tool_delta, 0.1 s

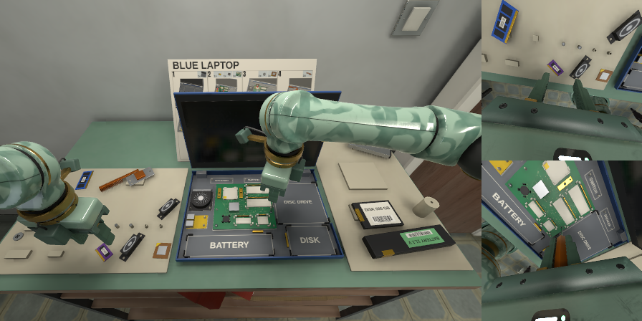R 78 406 273, 1 100 -1, 34 0 94, 16. L -300 427 177, 0 100 0, 100 0 -4, 47. Base. Head -1 47. Camera 508, 0 74 68, 100 0 0

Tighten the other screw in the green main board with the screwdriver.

R499500498499500445497 L500500500 B500500500 E499500
